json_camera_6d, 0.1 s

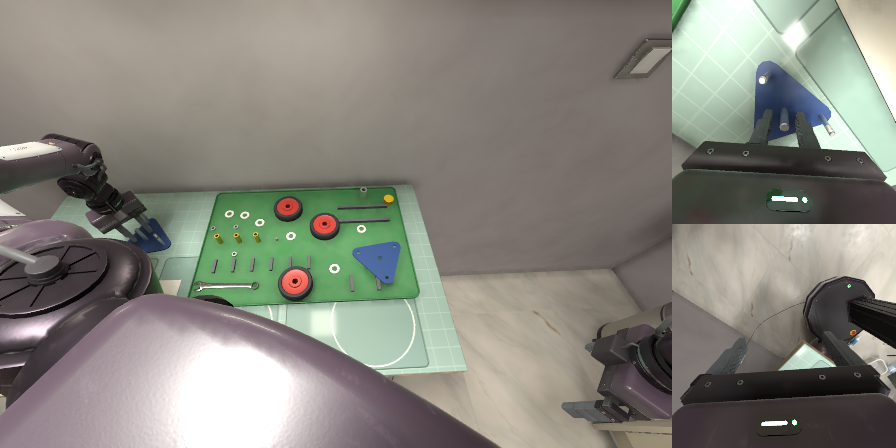R 408 251 435, -1 59 81, -70 58 -42, 110. L -562 25 762, 0 59 81, -69 59 -42, 33. Base. Head 30 54. Camera 1472, 0 -59 -81
{"right": {"position": [0.408, 0.251, 0.435], "rotation": [0.714, 0.569, -0.407, -0.700, 0.577, -0.421], "gripper": 0.110}, "left": {"position": [-0.562, 0.025, 0.762], "rotation": [0.723, 0.559, -0.407, -0.691, 0.587, -0.422], "gripper": 0.033}, "base": [0.000, 0.000, 0.000], "head": [0.525, 0.943]}

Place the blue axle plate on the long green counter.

{"right": {"position": [0.408, 0.252, 0.434], "rotation": [0.714, 0.569, -0.407, -0.700, 0.577, -0.421], "gripper": 0.110}, "left": {"position": [-0.562, 0.025, 0.762], "rotation": [0.722, 0.560, -0.406, -0.692, 0.586, -0.421], "gripper": 0.000}, "base": [0.000, 0.000, 0.000], "head": [0.523, 0.942]}
